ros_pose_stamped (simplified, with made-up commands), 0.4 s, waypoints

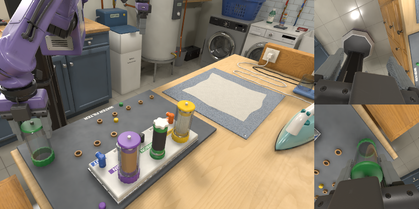R 47 -663 118, 0 0 -100, -100 -6 0, 55. L 417 -75 247, 0 0 -100, 0 -100 0, 94. Base. Camera 244 -1114 509, 23 79 -56, 97 -22 8
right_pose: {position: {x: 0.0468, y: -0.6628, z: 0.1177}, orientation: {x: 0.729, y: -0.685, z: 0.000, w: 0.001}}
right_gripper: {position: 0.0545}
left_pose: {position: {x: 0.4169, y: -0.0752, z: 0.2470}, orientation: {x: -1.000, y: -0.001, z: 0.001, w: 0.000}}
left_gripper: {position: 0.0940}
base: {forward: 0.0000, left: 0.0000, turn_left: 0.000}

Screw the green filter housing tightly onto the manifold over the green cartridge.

right_pose: {position: {x: 0.0712, y: -0.6665, z: 0.2005}, orientation: {x: 0.898, y: -0.440, z: 0.000, w: 0.001}}
right_gripper: {position: 0.0485}
left_pose: {position: {x: 0.4170, y: -0.0745, z: 0.2472}, orientation: {x: -1.000, y: -0.001, z: 0.001, w: 0.000}}
